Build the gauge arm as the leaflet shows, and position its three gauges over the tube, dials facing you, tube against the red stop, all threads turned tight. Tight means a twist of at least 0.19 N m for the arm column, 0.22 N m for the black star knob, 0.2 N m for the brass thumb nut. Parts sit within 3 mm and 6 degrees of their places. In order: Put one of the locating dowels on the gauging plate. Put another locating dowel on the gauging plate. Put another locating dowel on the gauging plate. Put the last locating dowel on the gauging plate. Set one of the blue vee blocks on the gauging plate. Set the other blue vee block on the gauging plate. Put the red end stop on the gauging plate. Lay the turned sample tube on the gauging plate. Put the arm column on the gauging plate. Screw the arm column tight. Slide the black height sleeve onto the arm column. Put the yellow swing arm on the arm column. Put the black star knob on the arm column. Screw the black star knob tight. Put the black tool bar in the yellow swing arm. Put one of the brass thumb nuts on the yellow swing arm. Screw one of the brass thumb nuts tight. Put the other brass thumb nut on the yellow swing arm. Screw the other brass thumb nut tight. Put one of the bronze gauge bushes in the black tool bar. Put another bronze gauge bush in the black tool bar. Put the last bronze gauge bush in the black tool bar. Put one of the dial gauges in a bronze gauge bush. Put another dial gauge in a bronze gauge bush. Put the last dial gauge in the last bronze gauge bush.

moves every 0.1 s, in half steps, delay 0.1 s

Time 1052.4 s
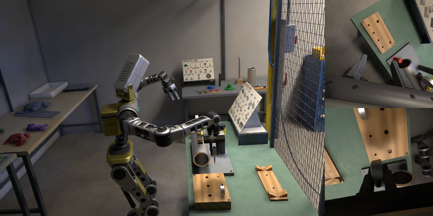C520 R555696575501600499400501505020e489647549 L510670748541591503562475425056e433644786

R484442588
R484446591
R486450592
R483456595e530470546
R483460598e526456550
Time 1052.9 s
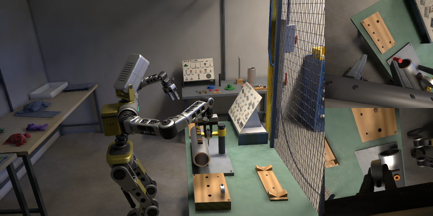C520 R550679602500600499400500505020e496642558 L510670748541591503562475425056e433644786

R482466600e526460556
R484472601e524466559
R484478601e521464562
R482480602e522470570
R482488600
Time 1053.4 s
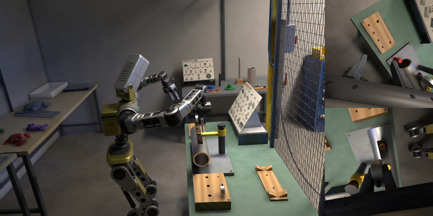C520 R546671627500600499400500505020e503631573 L510670748541591503562475425056e433644786

R486500592
R490514565
R492522535
R495516512
hold
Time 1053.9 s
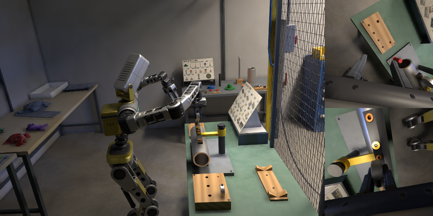C520 R542672650500600499400500505020e507630588 L510670748541591503562475425056e433644786

hold
hold
R503512500
R503526500500498500500
R503534500
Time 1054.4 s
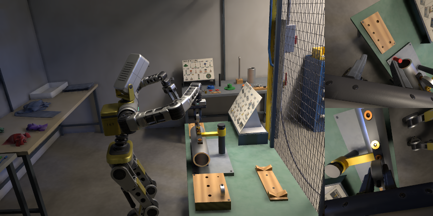C520 R542675650500600500400500505020e507631588 L510670748541591503562475425056e433644786

R500536500
R500546500
R500552500
R500546500
R500532500
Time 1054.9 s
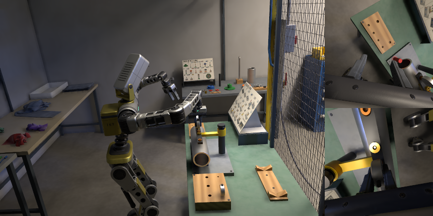C520 R542687650500600500400500504020e508636587 L510670748541591503562475425056e433644786

R500516500
hold
hold
R500502500500500500522
hold
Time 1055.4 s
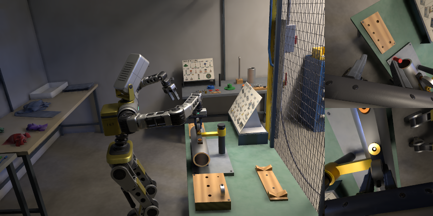C520 R542690650500600500400500504022e508638586 L510670748541591503562475425056e433644786

hold
hold
R500498500
R500484500
R500464500
R499436502
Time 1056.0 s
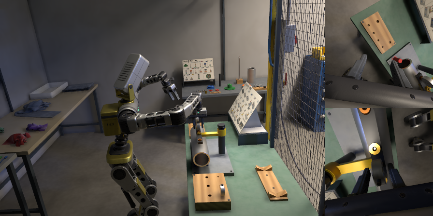C520 R542689650500600500400500504042e508638586 L510670748541591503562475425056e433644786

R501420498
R504430485
R507452467
R516482438
R522506414
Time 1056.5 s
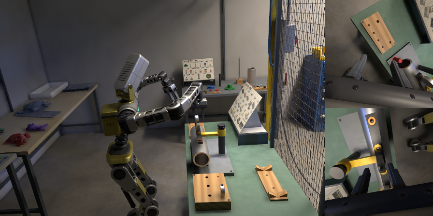C520 R543671645500600500400500504042e507630586 L510670748541591503562475425056e433644786

R524522403
R524528400
R524530403
R524532403
R524532403
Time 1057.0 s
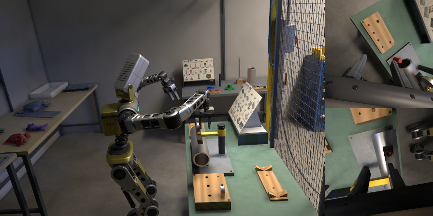C520 R550678619500600500400500504042e502635568 L510670748541591503562475425056e433644786

R525530401
R524530403
R524530403
R524530403
R524530403
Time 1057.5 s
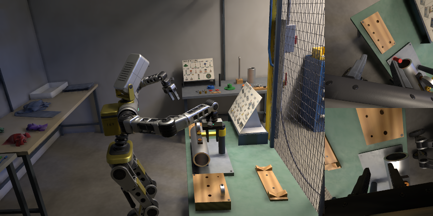C520 R557686592500600500400500504042e495640557 L510670748541591503562475425056e433644786

R522530401
R520532402
R515530401500500500500
R510530401
R502530400
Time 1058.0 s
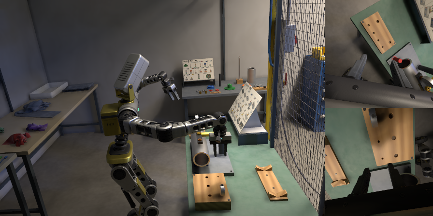C520 R562695565500600500400500504042e492644552 L510670748541591503562475425056e433644786

R492532400
R483538405
R480548415
R483570439e485520487
R490588463
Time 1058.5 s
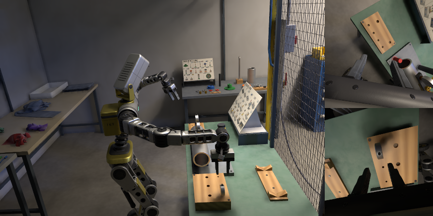C520 R559706540500600500400500504042e488648547 L510670748541591503562475425056e433644786

R496594483
R500590497
R500568500
R500544500
R500520500
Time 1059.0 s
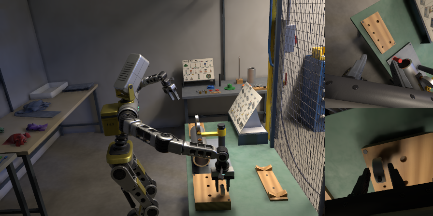C520 R558728536500600500400500504042e489657549 L510670748541591503562475425056e433644786

hold
hold
hold
R500500500500500500467
hold
hold
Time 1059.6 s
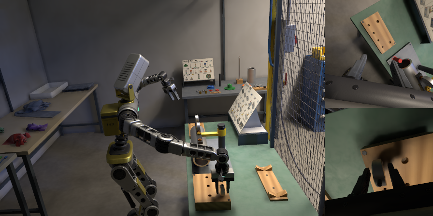C520 R558730536500600500400500504027e489658549 L510670748541591503562475425056e433644786

hold
R502498501
R502484501
R502468501
R502452501
R502444501
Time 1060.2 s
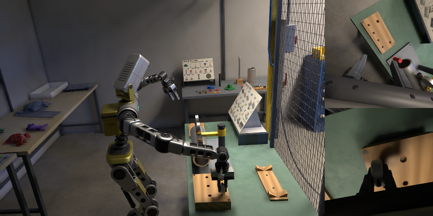C520 R558727536499600500400499504020e488657549 L510670748541591503562475425056e433644786

R501438506
R498434514
R491432539
R485432565
R483438582
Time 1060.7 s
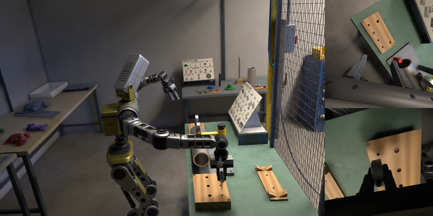C520 R557710541500600500400500504020e485650545 L510670748541591503562475425056e433644786

R483444590
R480450593
R480452593e506480505
R481452594e508474509
R481450594502502501500e514478514
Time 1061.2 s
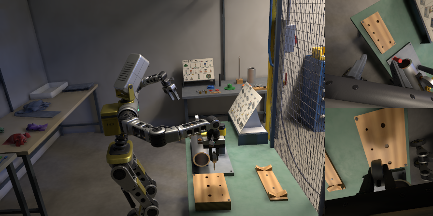C520 R552695564500600500400500504020e483644543 L510670748541591503562475425056e433644786

R480452593
R480452593
R480452593
R481450594
R483452592
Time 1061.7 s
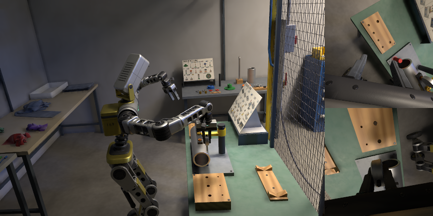C520 R546682590500600500400500505020e488639549 L510670748540591503562475425056e433644786

R481452591
R481462591
R482472584
R487494559
R493512533
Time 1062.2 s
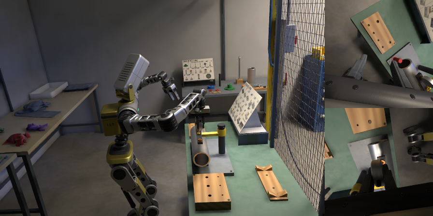C520 R541671614500600500400500505020e497633560 L510670748541591503562475425056e433644786

R498514512
R500506503
hold
hold
R500512500498500499500e498496499
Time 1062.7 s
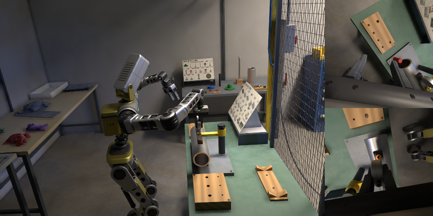C520 R540673619500600500400500505020e498634562 L510670748541591503562475425056e433644786

R498526499
R498532499497500500500
R501536498
R502544501
R500550500
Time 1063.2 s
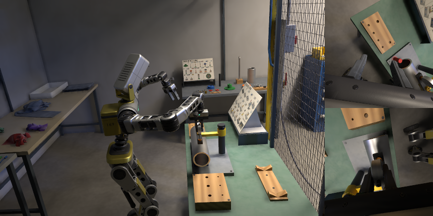C520 R540681619500600498400500505020e498635562 L510670748541591503562475425056e433644786

R498544499
R498532499
R500516500
R500504500
hold
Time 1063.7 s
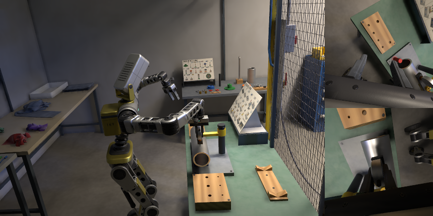C520 R540689619500600499400500505020e498640561 L510670748541591503562475425056e433644786

hold
R500502500500500500522
hold
hold
hold
R500490500
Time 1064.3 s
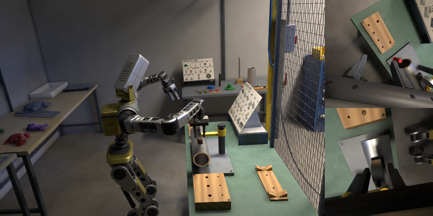C520 R540690619500600499400500505042e498640561 L510670748541591503562475425056e433644786

R500474500
R500448500
R500422500
R495406493
R484402479e478438492
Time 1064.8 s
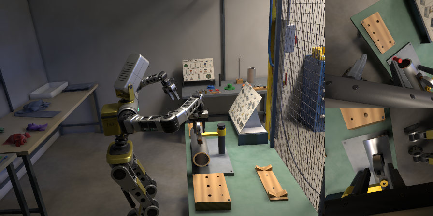C520 R540681619500600499400500505042e498635562 L510670748541591503562475425056e433644786

R475408464e460424479
R469416453e449426473
R470434454e452446473
R477454465e464468481
R485476480e481486489
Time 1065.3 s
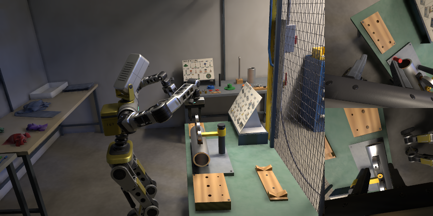C520 R535657610500600499400501505042e488618557 L510670748541591503562475425056e433644786

R495490493
hold
hold
hold
hold
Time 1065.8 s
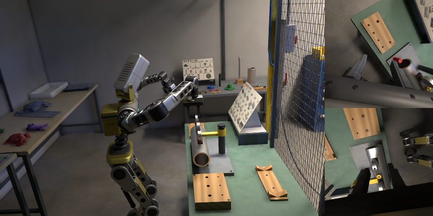C520 R532652607500600499400500505042e486617556 L510670748541591503562475425056e433644786

hold
hold
hold
hold
hold
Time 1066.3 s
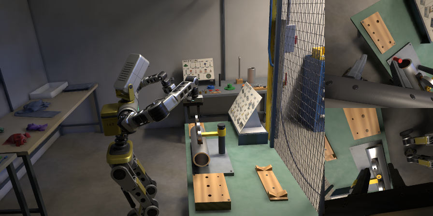C520 R532652607500600499400500505042e486617556 L510670748541591503562475425056e433644786

done
